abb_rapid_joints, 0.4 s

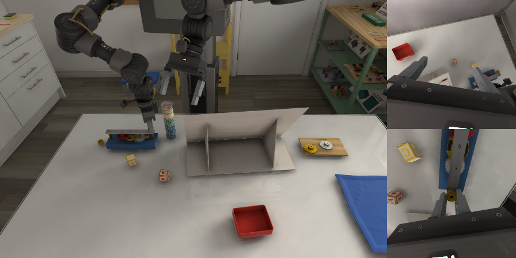R joints 80 7 -118 99 -62 -15 57, 418 -71 93, 0 0 -100, -83 -56 0, 25. L joints 102 24 -102 127 -74 -31 -7, 530 116 349, 56 -17 -81, -30 -95 0, 110. Torso joints 825. Base. Camera 1126 356 758, -72 -24 -65, -27 96 -5
T_ROB_R: MoveAbsJ [79.6,6.7,-118.1,99.3,-62.3,-14.8,57.2], vmax, fine, tool0;
T_ROB_R: g_MoveTo 24.7;
T_ROB_L: MoveAbsJ [102.1,24.4,-101.5,126.8,-74.5,-30.7,-6.7], vmax, fine, tool0;
T_ROB_L: g_MoveTo 110.0;
Set_torso [824.9];
Set_base [0.0,0.0,0.0];

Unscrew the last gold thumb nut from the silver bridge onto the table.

T_ROB_R: MoveAbsJ [83.0,4.4,-124.3,99.6,-56.4,-12.3,16.0], vmax, fine, tool0;
T_ROB_R: g_MoveTo 20.8;
T_ROB_L: MoveAbsJ [101.8,24.4,-101.6,126.7,-74.4,-31.0,-6.8], vmax, fine, tool0;
Set_torso [826.9];
